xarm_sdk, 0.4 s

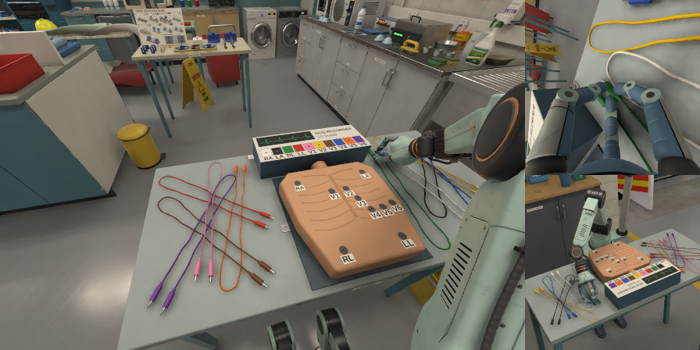R 534 -369 15, 71 -5 -71, -70 5 -71, 13, tips 0 -18 147, 12 4 145, -12 4 145. Base. Head -13 46. Camera 80 192 484, 68 -16 -72, -22 -97 0
arm.set_servo_cartesian([534.3, -369.0, 14.8, -134.9, 0.2, -94.1])
arm.set_gripper_position(75)
arm.move_thumb(0.0, -18.1, 146.9)
arm.move_index(11.7, 4.0, 145.5)
arm.move_middle(-11.5, 4.3, 145.1)
base.move(0.0, 0.0, 0.0)
head.move(-12.9, 45.8)

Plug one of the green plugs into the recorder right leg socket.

arm.set_servo_cartesian([534.9, -369.1, 24.0, -135.0, 0.2, -94.0])
arm.set_gripper_position(0)
arm.move_thumb(0.0, -18.3, 147.0)
arm.move_index(6.5, 5.8, 144.2)
arm.move_middle(-5.8, 4.4, 143.0)
base.move(-0.1, -0.1, 0.0)
head.move(-12.8, 45.8)
